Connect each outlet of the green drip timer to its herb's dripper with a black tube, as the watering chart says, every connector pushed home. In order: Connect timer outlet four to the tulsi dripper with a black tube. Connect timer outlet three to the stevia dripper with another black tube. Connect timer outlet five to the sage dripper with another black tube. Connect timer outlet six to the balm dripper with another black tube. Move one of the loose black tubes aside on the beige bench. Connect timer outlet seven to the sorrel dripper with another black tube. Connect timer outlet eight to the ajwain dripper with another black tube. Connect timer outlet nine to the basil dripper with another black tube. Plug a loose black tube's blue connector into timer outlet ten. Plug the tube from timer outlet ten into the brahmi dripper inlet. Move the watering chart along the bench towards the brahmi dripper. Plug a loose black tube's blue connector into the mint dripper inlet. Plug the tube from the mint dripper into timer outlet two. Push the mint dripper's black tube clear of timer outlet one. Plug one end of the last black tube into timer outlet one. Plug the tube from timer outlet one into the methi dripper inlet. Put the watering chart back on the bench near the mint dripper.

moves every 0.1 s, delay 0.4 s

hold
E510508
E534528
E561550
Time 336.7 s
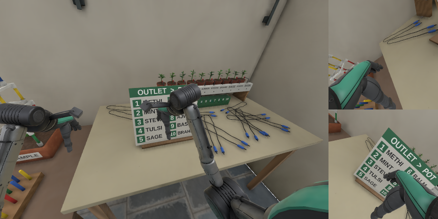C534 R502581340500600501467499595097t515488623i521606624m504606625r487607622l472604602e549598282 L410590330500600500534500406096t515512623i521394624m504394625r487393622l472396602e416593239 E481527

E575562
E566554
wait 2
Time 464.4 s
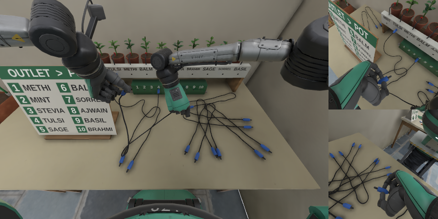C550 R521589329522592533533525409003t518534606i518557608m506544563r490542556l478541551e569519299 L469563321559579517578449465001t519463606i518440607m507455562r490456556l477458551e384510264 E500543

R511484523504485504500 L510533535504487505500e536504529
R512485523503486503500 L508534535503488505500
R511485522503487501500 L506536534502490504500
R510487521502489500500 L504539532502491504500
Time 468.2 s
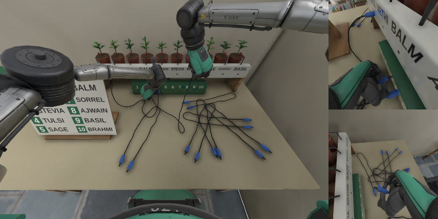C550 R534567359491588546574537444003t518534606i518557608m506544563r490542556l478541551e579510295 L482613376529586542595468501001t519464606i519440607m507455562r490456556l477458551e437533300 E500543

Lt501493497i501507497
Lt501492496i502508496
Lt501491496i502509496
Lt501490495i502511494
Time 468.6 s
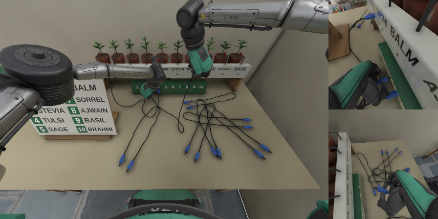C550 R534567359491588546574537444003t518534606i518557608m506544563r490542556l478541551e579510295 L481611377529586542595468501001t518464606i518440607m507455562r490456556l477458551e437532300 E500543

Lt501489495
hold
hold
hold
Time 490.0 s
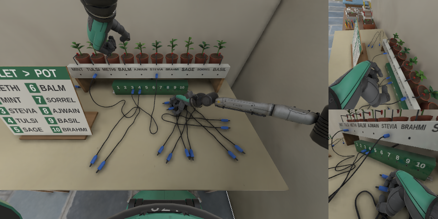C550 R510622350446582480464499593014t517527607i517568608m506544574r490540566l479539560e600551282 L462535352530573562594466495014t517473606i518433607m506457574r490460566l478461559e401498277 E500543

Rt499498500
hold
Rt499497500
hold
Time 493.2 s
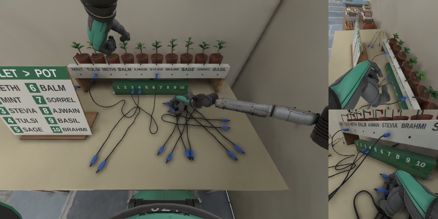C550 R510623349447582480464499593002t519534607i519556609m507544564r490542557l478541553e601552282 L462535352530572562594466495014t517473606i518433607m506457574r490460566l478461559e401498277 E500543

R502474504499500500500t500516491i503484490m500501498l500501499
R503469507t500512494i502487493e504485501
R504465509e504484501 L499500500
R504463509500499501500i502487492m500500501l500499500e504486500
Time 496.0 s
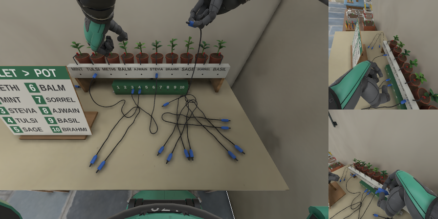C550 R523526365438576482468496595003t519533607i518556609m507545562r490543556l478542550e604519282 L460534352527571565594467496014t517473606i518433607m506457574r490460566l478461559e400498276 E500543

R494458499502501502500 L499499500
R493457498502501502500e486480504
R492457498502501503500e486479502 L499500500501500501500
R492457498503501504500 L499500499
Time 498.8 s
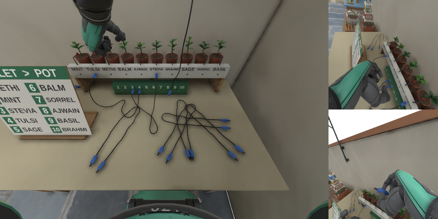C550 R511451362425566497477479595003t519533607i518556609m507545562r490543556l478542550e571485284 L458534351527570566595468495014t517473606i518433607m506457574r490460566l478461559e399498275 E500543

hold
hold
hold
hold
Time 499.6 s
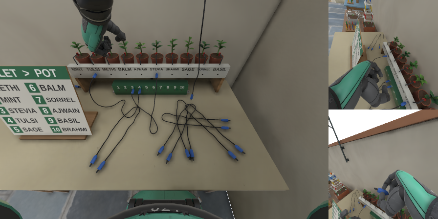C550 R511451362425566497477479595003t519533607i518556609m507545562r490543556l478542550e571485284 L458534351527570566595468495014t517473606i518433607m506457574r490460566l478461559e399498275 E500543

hold
hold
hold
hold
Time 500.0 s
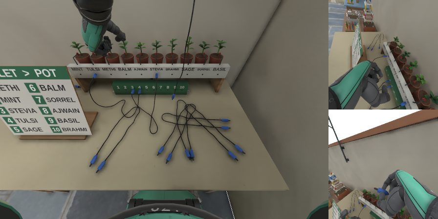C550 R511451362425566497477479595003t519533607i518556609m507545562r490543556l478542550e571485284 L458534351527570566595468495014t517473606i518433607m506457574r490460566l478461559e399498275 E500543

hold
hold
hold
hold
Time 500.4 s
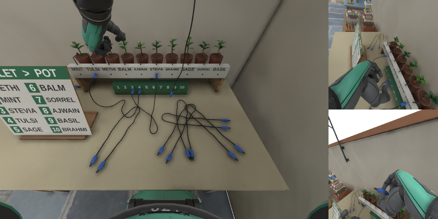C550 R511451362425566497477479595003t519533607i518556609m507545562r490543556l478542550e571485284 L458534351527570566595468495014t517473606i518433607m506457574r490460566l478461559e399498275 E500543

hold
hold
hold
hold
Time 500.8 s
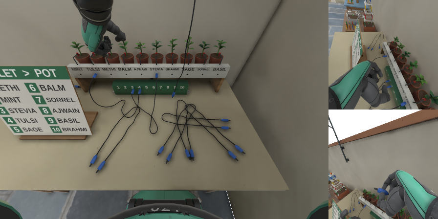C550 R511451362425566497477479595003t519533607i518556609m507545562r490543556l478542550e571485284 L458534351527570566595468495014t517473606i517433607m506457574r490460566l478461559e399498275 E500543

hold
hold
hold
hold
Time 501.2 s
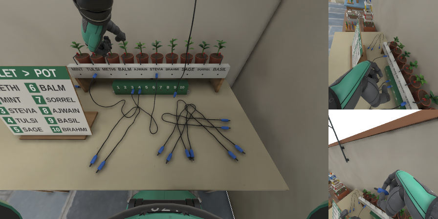C550 R511451362425566497477479595003t519533607i518556609m507545562r490543556l478542550e571485284 L458534351527570566595468495014t517473606i518433607m506457574r490460566l478461559e399498275 E500543

hold
hold
hold
hold
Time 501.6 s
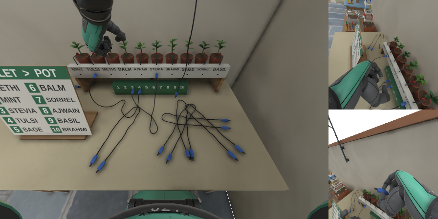C550 R511451362425566497477479595003t519533607i518556609m507545562r490543556l478542550e571485284 L458534351527570566595468495014t517473606i518433607m506457574r490460566l478461559e399498275 E500543

hold
hold
hold
hold
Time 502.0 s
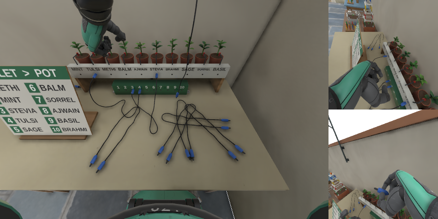C550 R511451362425566497477479595003t519533607i518556609m507545562r490543556l478542550e571485284 L458534351527570566595468495014t517473606i518433607m506457574r490460566l478461559e399498275 E500543

hold
hold
hold
hold
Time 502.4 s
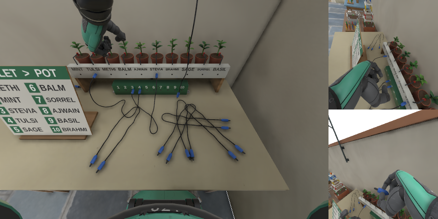C550 R511451362425566497477479595003t519533607i518556609m507545562r490543556l478542550e571485284 L458534351527570566595468495014t517473606i518433607m506457574r490460566l478461559e399498275 E500543

hold
hold
hold
hold
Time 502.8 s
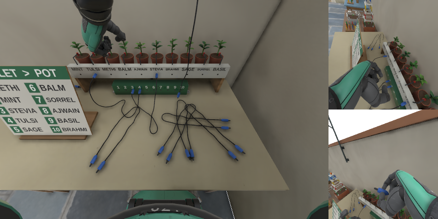C550 R511451362425566497477479595003t519533607i518556609m507545562r490543556l478542550e571485284 L458534351527570566595468495014t517473606i518433607m506457574r490460566l478461559e399498275 E500543

hold
hold
hold
hold
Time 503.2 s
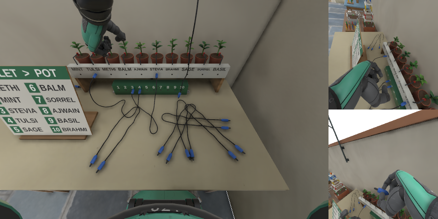C550 R511451362425566497477479595003t519533607i518556609m507545562r490543556l478542550e571485284 L458534351527570566595468495014t517473606i518433607m506457574r490460566l478461559e399498275 E500543

hold
hold
hold
hold
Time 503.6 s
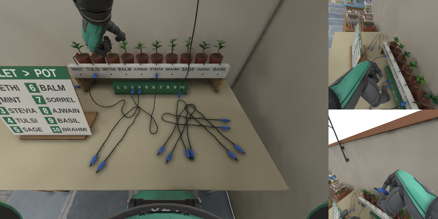C550 R511451362425566497477479595003t519533607i518556609m507545562r490543556l478542550e571485284 L458534351527570566595468495014t517473606i518433607m506457574r490460566l478461559e399498275 E500543

hold
hold
hold
hold
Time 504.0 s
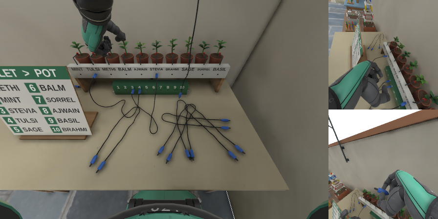C550 R511451362425566497477479595003t519533607i518556609m507545562r490543556l478542550e571485284 L458534351527570566595468495014t517473606i518433607m506457574r490460566l478461559e399498275 E500543

R501499497
R501499495499501500500 L499499499
R502498492498502500500 L499498499
R502498490497502501500 L499497499
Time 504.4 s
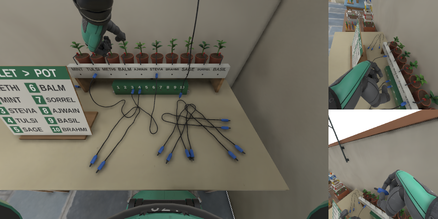C550 R511451362425566497477479595003t519533607i518556609m507545562r490543556l478542550e571485284 L458534351527570566595468495014t517473606i518433607m506457574r490460566l478461559e399498275 E500543

R503498487497502501500 L498496499
R504498486496503501500 L498496498
R504498483495504502500 L498496498
R504498481495505502500e521499489 L497495498499501500500
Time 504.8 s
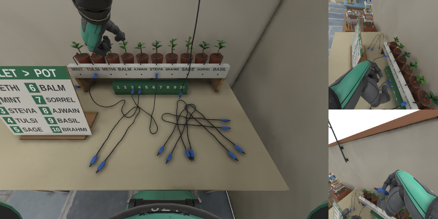C550 R512451360425566497479481596003t519533607i518556609m507545562r490543556l478542550e574485283 L458534351527570566595468495014t517473606i518433607m506457574r490460566l478461559e399498275 E500543

R505497480495505502500t500512494i503487491 L497495498
R504496479495505503500t500514493i503486490 L498495498500501499500
R504498479495505503500t500513494i503487491 L498496498
R504497480495505502500t500512494 L497495499
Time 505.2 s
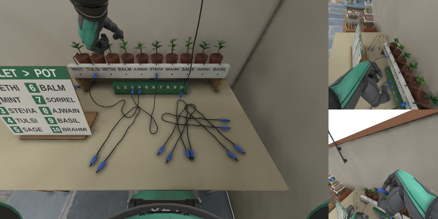C550 R513450354423564497485486598003t519533607i518556609m507545562r490543556l478542550e580486281 L457532350527570566595468495014t517473606i518433607m506457574r490460566l478461559e398498274 E500543

R504497480495505502500 L497495499
R504497480495505503500 L497495498
R505497480496505503500 L497494498499501500500
R505497480496505503500 L498494498
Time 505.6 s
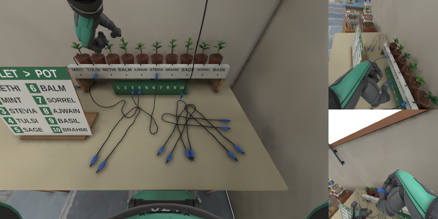C550 R515449346420560500494493600003t518533607i518556609m507545562r490543556l478542550e589486276 L456531350528570565594468494014t517473606i518433607m506457574r490460566l478461559e397498273 E500543

R504498482496505502500 L498495499
R503498485496505502500 L498497499
R502498488497504502500 L498497499500500499500
R502498489498503502500 L498498499
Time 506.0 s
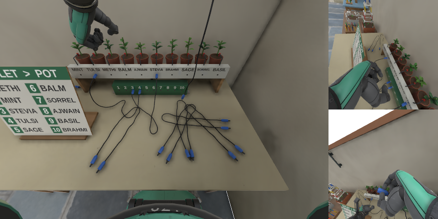C550 R517447338418557503502499600003t518533607i518556609m507545562r490543556l478542550e594486272 L455529349529571565594467494014t517473606i518433607m506457574r490460566l478461559e396498272 E500543

R501498491498502501500 L499498499
R501498493
hold
hold
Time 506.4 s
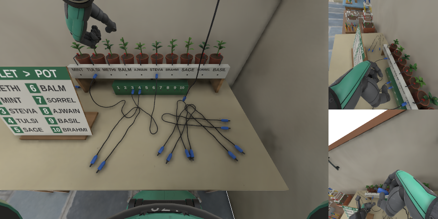C550 R518447332416554506509504599003t518533607i518556609m507545562r490543556l478542550e598486268 L454527349529571565594467494014t517473606i518433607m506457574r490460566l478461559e395498271 E500543

hold
hold
hold
hold
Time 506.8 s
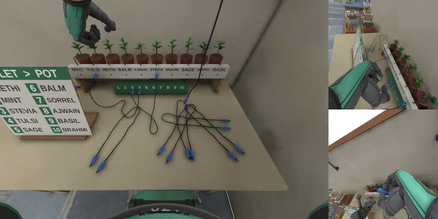C550 R519446330416553506511505599003t518533607i518556609m507545562r490543556l478542550e599486267 L454527349529570565594467494014t517473606i518433607m506457574r490460566l478461559e395498271 E500543

B500502500
B498507500
B496515500
B495523500
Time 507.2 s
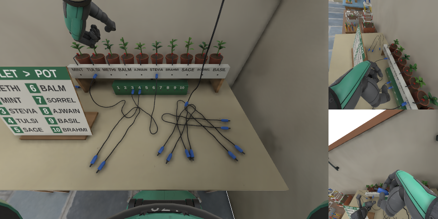C550 R519446330416554506511505599003t518533607i518556609m507545562r490543556l478542550e599486267 L454527349529571565594467494014t517473606i518433607m506457574r490460566l478461559e395498271 E500543

L495499498 B494530500
B492537500
R498500500500501500500 B490543500
B489547500
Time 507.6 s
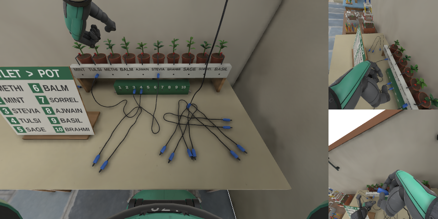C550 R519446330416553506511505599003t518533607i518556609m507545562r490543556l478542550e599485267 L454527349529571564594467494014t517473606i518433607m506457574r490460566l478461559e395498271 E500543

R498499498 B488550501
B488553501
B488554500
B488554500
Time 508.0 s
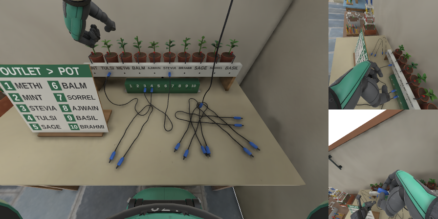C550 R519446330416553507511505599003t518533607i518556609m507545562r490543556l478542550e601486267 L454527349529571564594467494014t517473606i518433607m506457574r490460566l478461559e397498271 E500543

B488552500
B489549500
B490545500
B491540500
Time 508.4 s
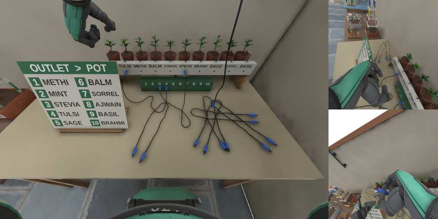C550 R519446330416553507512505599003t518533607i518556609m507545562r490543556l478542550e602486267 L454527349529570565594467494014t517473606i518433607m506457574r490460566l478461559e398498271 E500543

B493534500
B494527501
B496519501
B498510500
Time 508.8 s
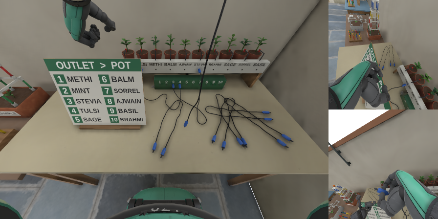C550 R519446330416554507512505599003t518533607i518556609m507545562r490543556l478542550e599486267 L454527349530570565594466494014t517473606i518433607m506457574r490460566l478461559e396498271 E500543

hold
hold
hold
hold
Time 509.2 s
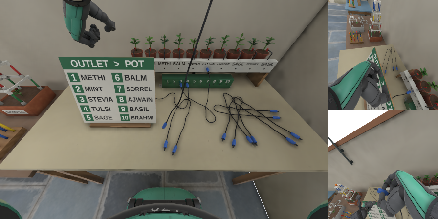C550 R518446330416554507512505599003t518533607i518556609m507545562r490543556l478542550e600486267 L454527349530570565594466494014t517473606i518433607m506457574r490460566l478461559e397498271 E500543

hold
hold
hold
hold
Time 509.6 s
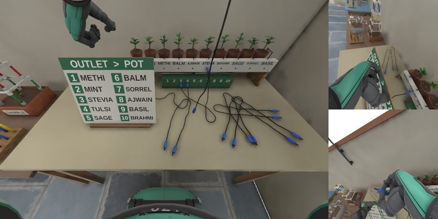C550 R519446330416553507512505599003t518533607i518556609m507545562r490543556l478542550e598486267 L454527349529571564594467494014t517473606i518433607m506457574r490460566l478461559e395498271 E500543

hold
hold
hold
hold
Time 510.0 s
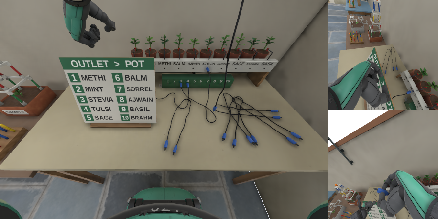C550 R519446330416553507511505599003t518533607i518556609m507545562r490543556l478542550e599486267 L454527349529571565594467494014t517473606i518433607m506457574r490460566l478461559e395498271 E500543

hold
hold
R501500497
R501501495499501500500 L500500500
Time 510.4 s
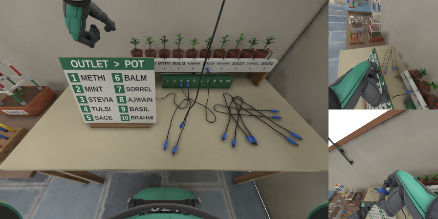C550 R519446330416553507511505599003t518533607i518556609m507545562r490543556l478542550e599486267 L454527349529571565594467494014t517473606i518433607m506457574r490460566l478461559e395498271 E500543

R502502492498502501500
R503502490497502501500 L501500500
R504502488497503501500
R504502487497504501500 L501501500
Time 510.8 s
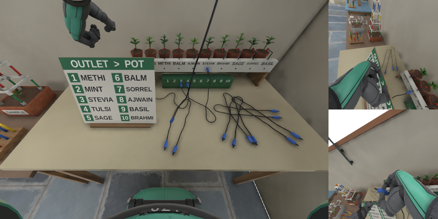C550 R519446329416553507512505599003t518533607i518556609m507545562r490543556l478542550e599486266 L454527349529571565594467494014t517473606i518433607m506457574r490460566l478461559e395498271 E500543

R504503484496506501500 L501501500
R504502482495507502500 L502501500500500501500
R505501479495508502500 L502501501
R505500478495508502500
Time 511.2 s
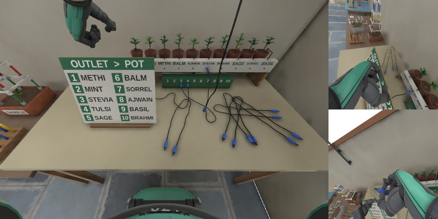C550 R520447325415552509516509598003t518533607i518556609m507545562r490543556l478542550e601486265 L454527349529571565594467494014t517473606i518433607m506457574r490460566l478461559e395498271 E500543

R506500477495509502500t500514493i503486490 L501501501
R505500478495509502500t501513494i503487491 L502501500501499500500
R505501480495509501500t501514493i503486490e502499495 L502502500501499501500
R505502483495509502500t501516491i503484488 L502502501
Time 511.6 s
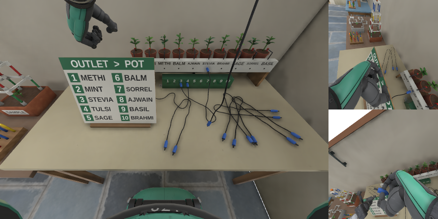C550 R522448317415550515526516595003t518533607i518556609m507545562r490543556l478542550e604486260 L455528349529571565594467494014t517473606i518433607m506457574r490460566l478461559e396497272 E500543

R505504487494509502500t500514493i503486490 L502502502
R505505490494508502500t501513494i503487491e500500498 L502501501
R504506495495507501500i502487491e499501503 L503501501
R503507501496507501500e499501505 L503501501500499501500
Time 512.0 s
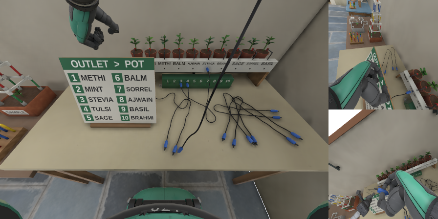C550 R525448309416549523538523589003t518533607i519556609m507545562r490543556l478542550e606485257 L456529350528571565595468494014t517473606i518433607m506457574r490460566l478461559e397497272 E500543

R503507507496506501500 L502502501
R503508512496505501500 L502502501
R502509517496504500500 L502502501
R501510521497503499500 L502501501
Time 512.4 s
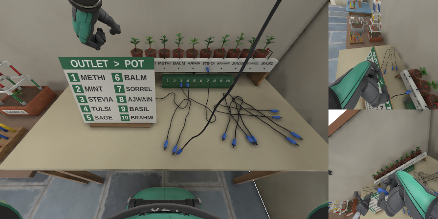C550 R527450306418548530548531582003t518533607i519556609m507545562r490543556l478542550e606485256 L457529350527571565595468495014t517473606i518433607m506457574r490460566l478461559e398497273 E500543

R500512527497502499500 L501502501
R500513532497501500500 L501502501
R500515538497499500500 L502502500
R500517543498498499500 L502501501
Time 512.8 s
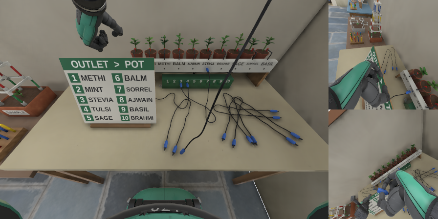C550 R528454312419549533553536577003t519533608i519556610m507545562r490543556l478542550e606486258 L457530351526571566595469495014t517473606i518433607m506457574r490460566l478461559e399497274 E500543

R500519546498497499500 L501501501501499501500
R499521547498497499500t501515492i502485489e493507515 L501502501
R499522547499498499500t501517490i503483487e492506515 L501502500500500500500
R500523546499498499500t502519489i504481486e491507516 L500501500
